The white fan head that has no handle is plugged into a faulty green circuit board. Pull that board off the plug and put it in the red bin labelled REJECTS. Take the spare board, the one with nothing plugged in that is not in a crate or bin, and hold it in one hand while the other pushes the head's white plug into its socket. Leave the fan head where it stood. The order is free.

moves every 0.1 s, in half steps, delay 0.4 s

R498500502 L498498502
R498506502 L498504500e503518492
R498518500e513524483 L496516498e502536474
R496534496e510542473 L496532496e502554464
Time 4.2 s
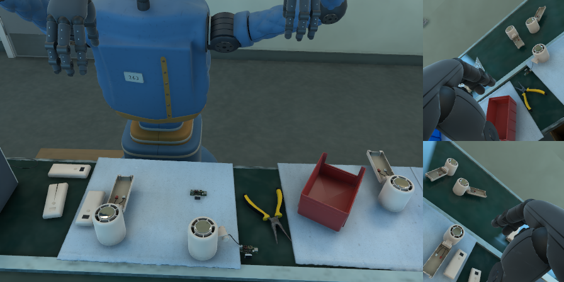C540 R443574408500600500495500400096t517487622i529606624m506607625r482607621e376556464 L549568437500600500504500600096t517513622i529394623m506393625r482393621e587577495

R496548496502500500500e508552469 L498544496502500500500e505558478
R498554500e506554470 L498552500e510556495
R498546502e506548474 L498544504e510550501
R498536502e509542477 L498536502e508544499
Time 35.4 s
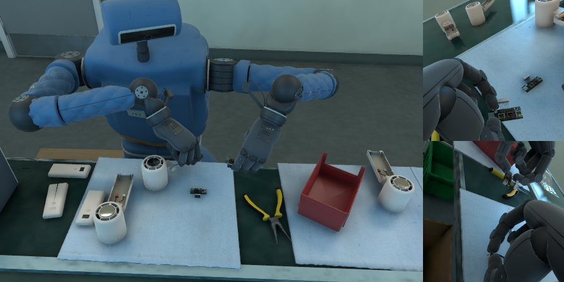C540 R489657417504599489582491443000t517537608i525554610m506545563r487542557e389625430 L528645404472595511533499594003t517469607i525442609m506456567r487458559e592628479

L583484479498508494500e495496490
L585498477498504496500t501493498i500506497e497500492
L587502476m500500499e495500488
L581502479e495498486
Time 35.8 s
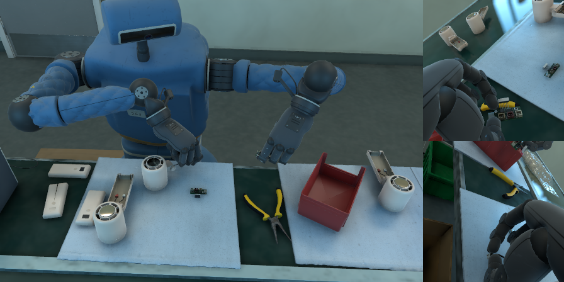C540 R489657417504599489582491443000t517537608i525554610m506545563r487542557e389625430 L545634399483598509549500587003t517469607i525442609m506455565r487458558e591625476

L571502481e493494482
L557500484e493494480
L541500489e493496480
L522500495e493498484
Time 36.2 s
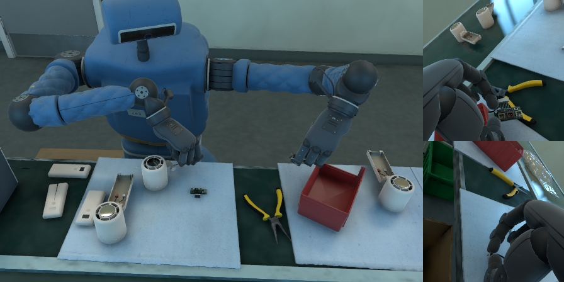C540 R489658417504599489582491443000t517537608i525554610m506545563r487542557e388625430 L565634394485598509551500586003t517468608i525442610m506455564r486457557e590625474

Lt501494497i500505497e497500492
Lt501496498i500504499m500500501
Li500503499m500500502r500501502
L498500502m500500503r500501503
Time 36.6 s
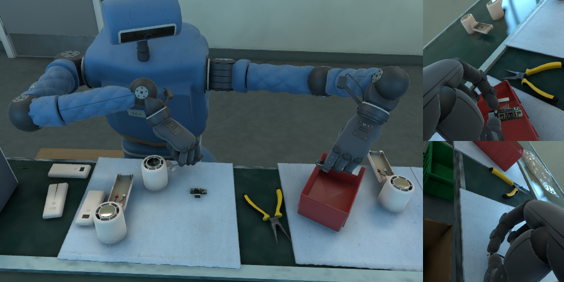C540 R489658416504599489582491443000t517537608i525554610m506545563r487542557e388626430 L577635390485598509551500586003t517468608i525442610m506455563r486457557e588624471

L498518502m500501503
L498542502m500501503
L498566502
L498578502500498500500
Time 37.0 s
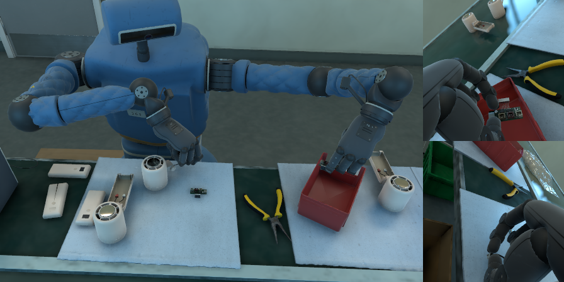C540 R489657417504599489582491443000t517537608i525554610m506545563r487542557e388625430 L577635390485598509551500586003t517468608i525442610m506455565r487458558e588624471

L498572502
L498558502
L498540502
L498522502
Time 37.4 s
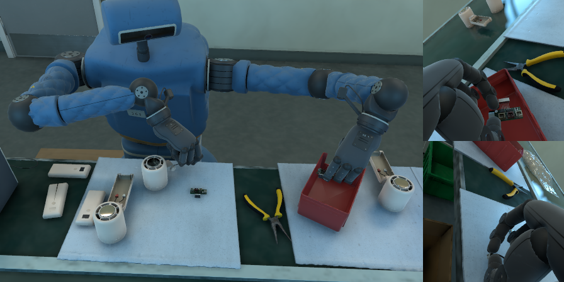C540 R489658417504599489582491443000t517537608i525554610m506545563r487542557e389625430 L577646390485599509551500586002t517468608i525442610m506456568r487458560e591629476

L498508502
hold
hold
hold
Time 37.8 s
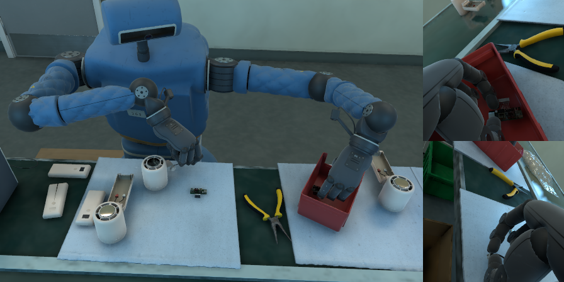C540 R489658417504599489582491443000t517537608i525554610m506545563r487542557e388625430 L577658390485598509551500586002t517468608i525442610m506456568r487458560e592632478

Lt500498499i500502499
Lt500499500i500501500
L496498502t500501500i500499500
Lt500502500i500498500
Lt500503500i500497500
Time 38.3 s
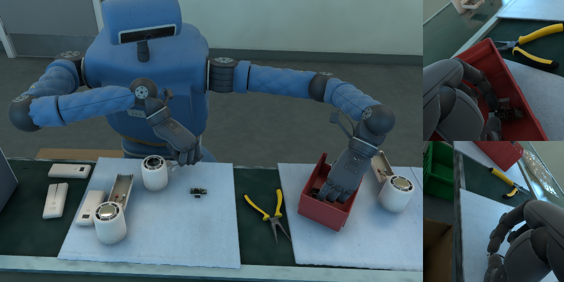C540 R489657417504599489582491443000t517537608i525554610m506545563r487542557e388625430 L577659390485598509551500586002t517468608i525442610m506456568r487458560e592632478

Lt500505500i501493499m500500503r500501503
Lt500503500m500500505r500501505
Lt500501500i500496499m500500505r500501505
Lm500500504r500500504
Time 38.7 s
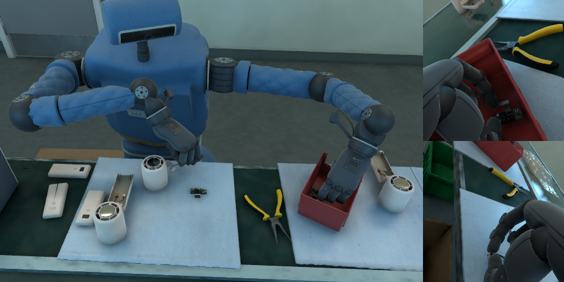C540 R489658417504599489582491443000t517537608i525554610m506545563r487542557e388625430 L577659390485598509551500586005t517470608i525440610m506456568r487458560e592632478

Lr500500502
hold
Lr500500501
hold
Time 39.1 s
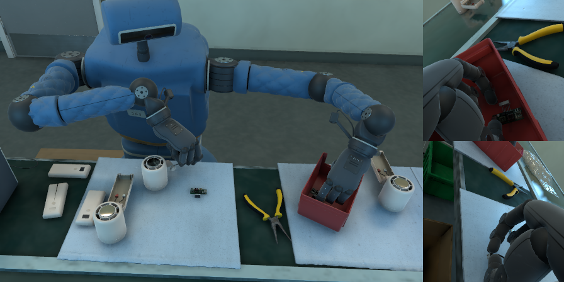C540 R489658417504599489582491443000t517537608i525554610m506545563r487542557e388625430 L577659390485598509551500586010t517472608i526435609m506457574r487459566e592632478

Li500501500
hold
Re508488501
Re502466506
Re503452510
Re503444514
Re505444516 Le498494496
Re511454515
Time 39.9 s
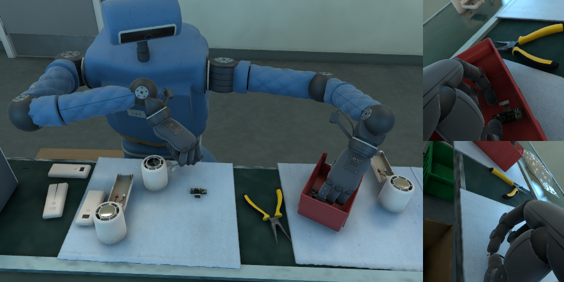C540 R489658417503599489582491443000t517537608i525554610m506545563r487542557e388622430 L577659390485598509551500586009t517472608i526436609m506457574r487459567e592633478

Re513474509
hold
hold
hold
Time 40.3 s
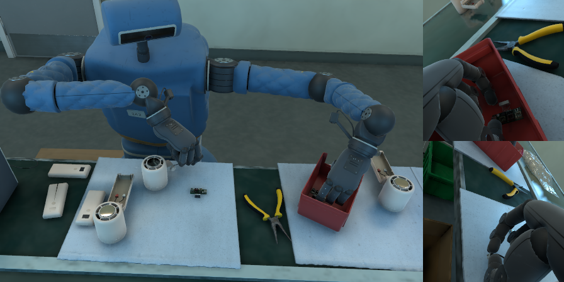C540 R489658417503599489582491443000t517537608i525554610m506545563r487542557e387610434 L577659390485598509551500586009t517472608i526436609m506457574r487459567e592632479

hold
L498476504
L498454502
L498430502
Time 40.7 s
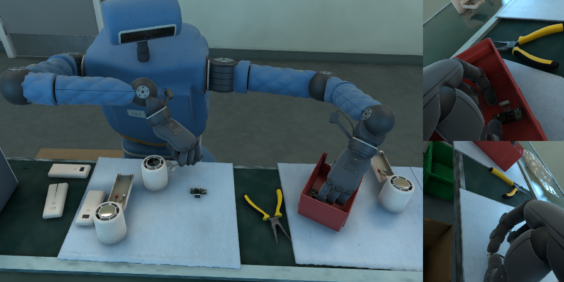C540 R489657417503599489582491443000t517537608i525554610m506545563r487542557e387608434 L577659390485598509551500586009t517472608i526436609m506457574r487459567e592632479

L494412502
L480410503
L464422504
L436452506
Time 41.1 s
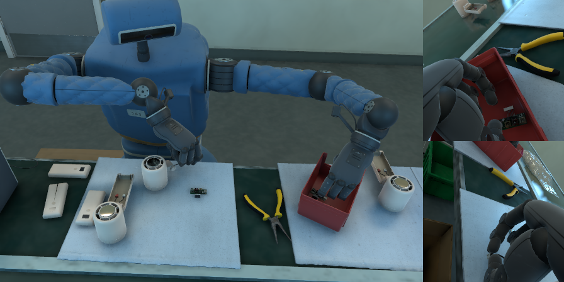C540 R489658417504599489582491443000t517537608i525554610m506545563r487542557e387608434 L577650390485598509550500586009t517472608i526436609m506457575r487459567e591629476

L410482510e500496500
L400498510e502500502
L398500510e500500496
L402506508502494502500e497502492
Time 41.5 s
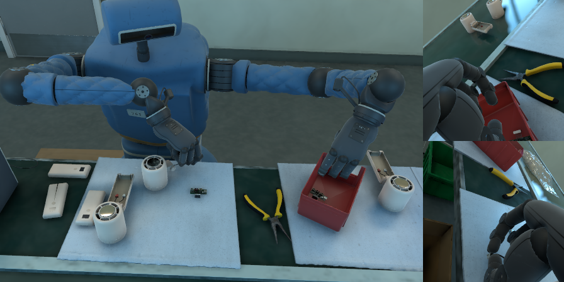C540 R489657417504599489582491443000t517537608i525554610m506545563r487542557e387608434 L569634391485598509550500586009t517472608i526436609m506457575r487459567e589624472

L410508508502486506500e500504496
L424512509503476510500e502506502
L436518508505470514500e506508506
L440520508505468514500e504508508
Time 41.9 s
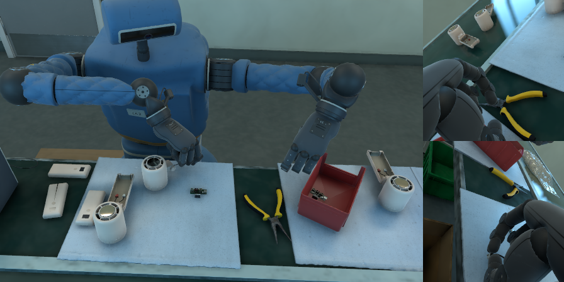C540 R489658416503599489582491443000t517537608i525554610m506545563r487542557e387608434 L548635392485598509549499587009t517472608i526436609m506457575r487459567e588624472

L440520508505468514500e502506504
L440520508503468514500
L442522508503468512500
L442522508505468512500
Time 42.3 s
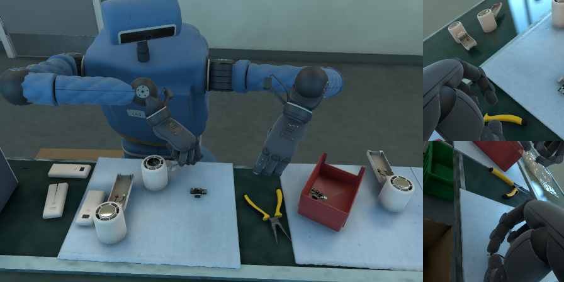C540 R489658417503599489582491443000t517537608i525554610m506545563r487542557e387609434 L532638393475597508529500596009t517472608i526436609m506457575r487459567e589624472

L440522508505468514500
L440528508505470512500
L442538506505476510500
L450546505502486506500e493506482
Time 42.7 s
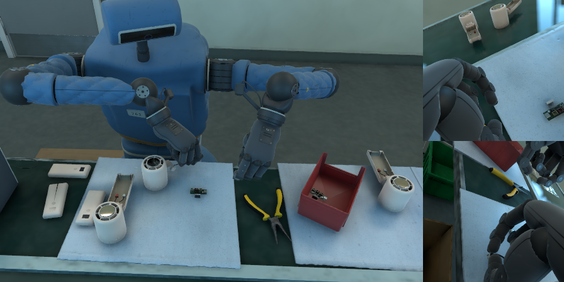C540 R489658417503599489582491443000t517537608i525554610m506545563r487542557e387608434 L519643394465594503505498600009t517472608i526436609m506457575r487459567e588624471

L464546506e495504490
L476536506
L484524503
L490512503
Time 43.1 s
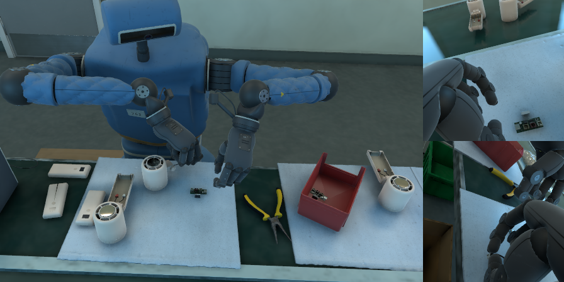C540 R489658417504599489582491443000t517537608i525554610m506545563r487542557e387609434 L507652395458591499488495599009t517472608i526436609m506457575r487459567e586624466

hold
L498498502
hold
hold
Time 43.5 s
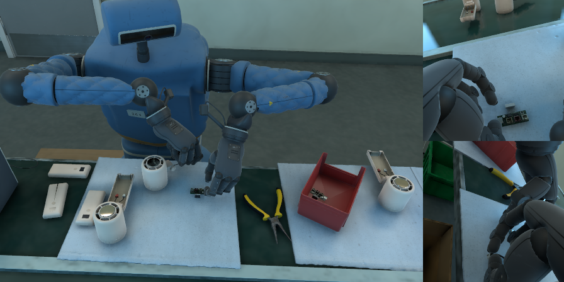C540 R489657417504599489582491443000t517537608i525554610m506545563r487542557e387609434 L504658396458591499488495599009t517472608i526436609m506457575r487459567e585625464

hold
L494516498
L488530497
L488524499500502502500
L492510503
L496502502
hold
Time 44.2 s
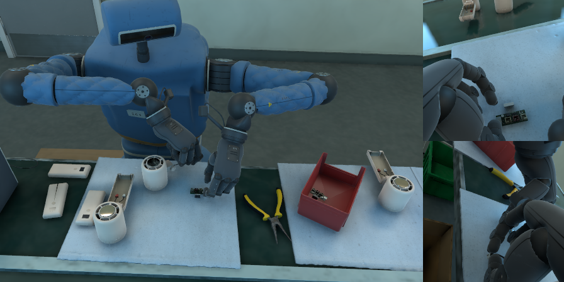C540 R489657417504599489582491443000t517537608i525554610m506545563r487542557e387609434 L503661395458591499488495599009t517472608i526436609m506457575r487459567e584626463

hold
hold
hold
hold
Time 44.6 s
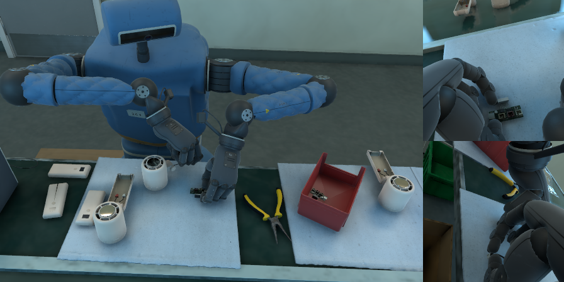C540 R489657417504599489582491443000t517537608i525554610m506545563r487542557e387609434 L502663395457590500489495599009t517472608i526436609m506457575r487459567e584626463

hold
L496500500
hold
L498500502
hold
Lt500496500i500505500
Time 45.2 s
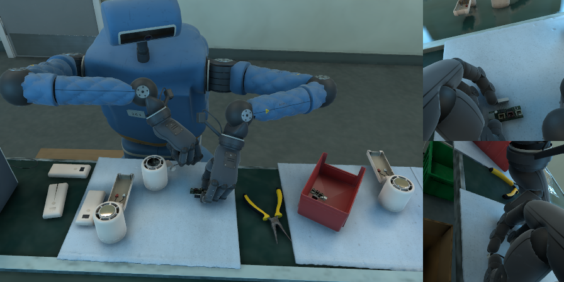C540 R489657417504599489582491443000t517537608i525554610m506545563r487542557e387609434 L502663395457590500489495599009t517472608i526436609m506457575r487459567e584626463

L498502502
Li500505500
Li499505499
Lt499498500i499505500
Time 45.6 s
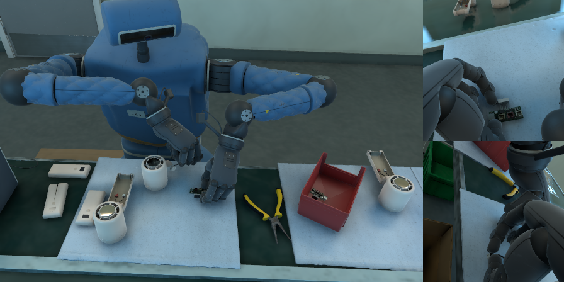C540 R489658417504599489582491443000t517537608i525554610m506545563r487542557e387609434 L501663395457590500489495599009t518472608i526436609m506457575r487459567e584626463

Lt499503500i500501500
Lt500500499i500502498r500500499
Lt500497499i500504497m500500497r500500497
Lt500495499i499505497
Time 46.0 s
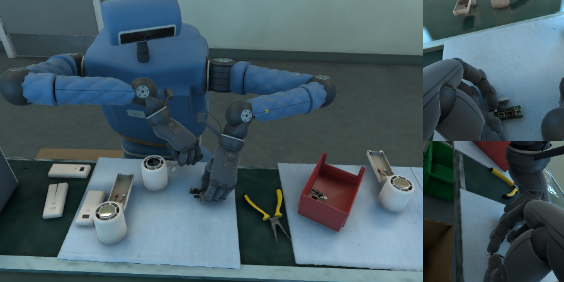C540 R489657417504599489582491443000t517537608i525554610m506545563r487542557e387609434 L501663395457590500489495599003t518469607i525442609m506457575r487459567e584627463

Lm500500497r500500497
L498500502t500494498i499507497m500500497r500500497
L498498502m500500497r500500497
L498494502m500500497r500500497
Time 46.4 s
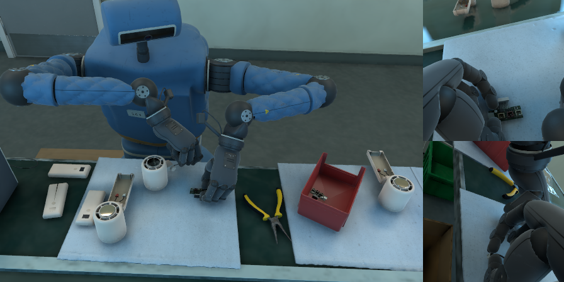C540 R489658417504599489582491443000t517537608i525554610m506545563r487542557e387609434 L501663395457590500489495599003t518469607i525442609m506457573r487459565e584627463

L498490502
L498490502t501496498i500505497m500500497r500500497
Lt501497499i500503498m500500497r500499498
L498496500m500499498
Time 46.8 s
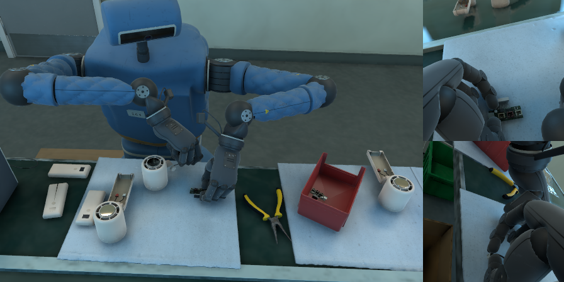C540 R489658417504599489582491443000t517537608i525554610m506545563r487542557e387609434 L501663395457590500489495599003t518469607i525443609m506456569r487459561e584626463

Lm500499500r500499501
hold
L500490502
L504476502
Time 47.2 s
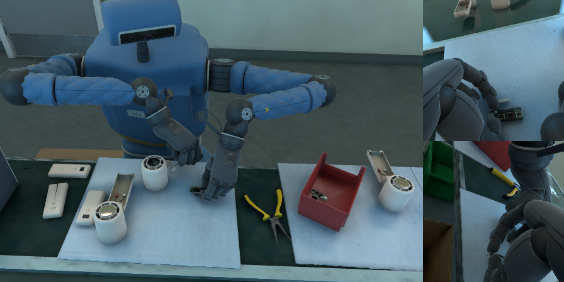C540 R489657417504599489582491443000t517537608i525554610m506545563r487542557e387609434 L502662395457590500489495599003t517469607i525443609m506456566r487459558e584626463

L512458503498502498500
L520446507498506498500
L529450516500512500500
L534464530500520500500
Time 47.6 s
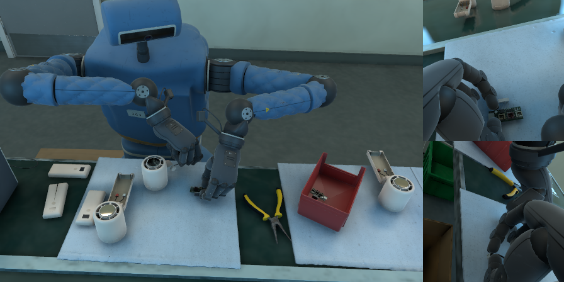C540 R489658417504599489582491443000t517537608i525554610m506545563r487542557e387609434 L502660395457590500489495599004t518469608i525443609m506455566r487458559e584626463

L534478536500524500500
L530482536500524500500
L526484528500520500500m500500501
L519488521500514498500
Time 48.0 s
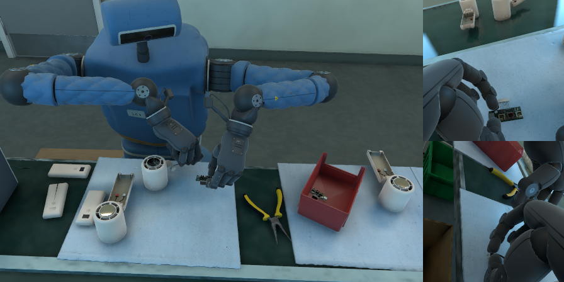C540 R489657417504599489582491443000t517537608i525554610m506545563r487542557e387609434 L508650397458591502495496600004t518469608i525443609m506455566r487458559e588625469

L511494513500508498500
L503496508500504500500
hold
hold
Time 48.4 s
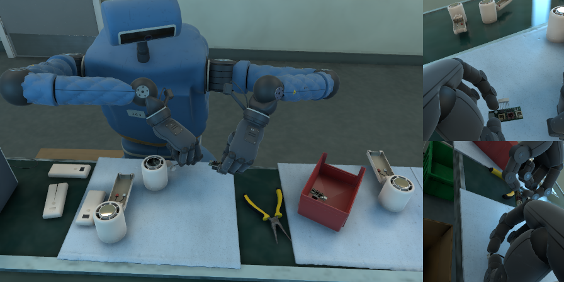C540 R489657417504599489582491443000t517537608i525554610m506545563r487542557e387609434 L514647404459591508512496599004t518469608i525443609m506455567r487458559e591628476

hold
L490512505
L480528507502500500500
L473544512
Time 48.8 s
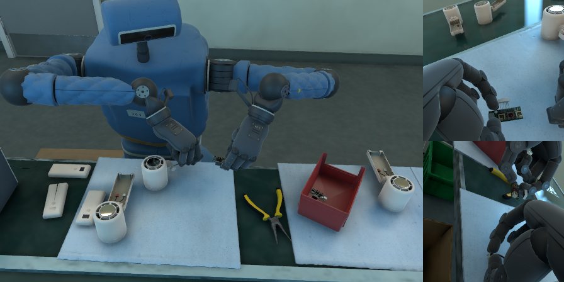C540 R489657417504599489582491443000t517537608i525554610m506545563r487542557e387609434 L515646405459591509514496599004t518469608i525443609m506455567r487458559e591628477

L467552514500502500500e502508502
L463548516500502500500e498504496
L461538516
L465528514
